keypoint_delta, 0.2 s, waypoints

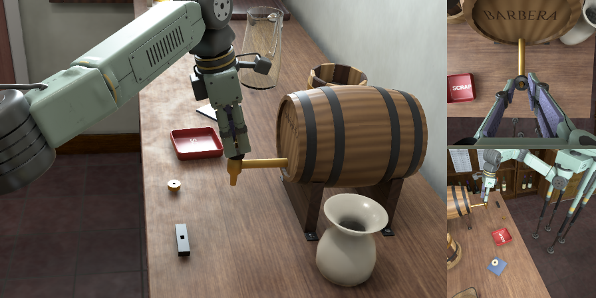R 47 483 818, 26 96 5, 16 0 -99, 24. Camera 637, 3 52 85, 100 -6 0

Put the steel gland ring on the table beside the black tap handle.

R500486500500501494499501504
